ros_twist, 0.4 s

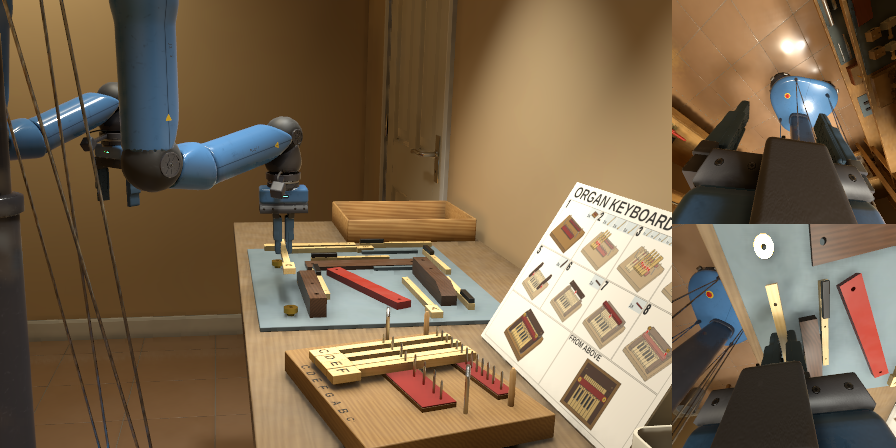R 392 -231 934, 1 0 -100, 68 -73 1, 11. L 344 216 985, 0 0 -100, 0 -100 0, 94. Base. Camera -739 -1146 1300, 80 56 -21, 57 -82 2

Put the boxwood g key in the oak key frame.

right_twist: {linear: {x: -0.082, y: -0.226, z: 0.094}, angular: {x: 0.00, y: 0.00, z: -0.54}}
right_gripper: {position: 0.000}
left_twist: {linear: {x: 0.000, y: 0.000, z: 0.000}, angular: {x: 0.00, y: 0.00, z: 0.00}}
left_gripper: {position: 0.094}
cmd_vel: {linear: {x: 0.000, y: 0.000}, angular: {z: 0.000}}
